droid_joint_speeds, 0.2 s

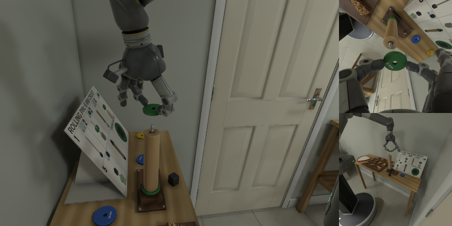R joints -70 39 -59 88 -9 87 -17, 574 215 322, 4 -29 -96, 100 6 3, 47, tips 0 -37 160, 30 100 173, 0 33 160, -30 102 173. Torso joints 856. Camera 192 526 526, 65 -64 -41, -69 -73 5

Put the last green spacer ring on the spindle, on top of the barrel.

[-0.16, -0.06, -0.03, 0.00, -0.11, 0.14, 0.10, 0.79, 0.000, 0.000, 0.000, 0.000, 0.000, 0.000, 0.000, 0.000, 0.000, 0.000, 0.000, 0.000, 0.000]
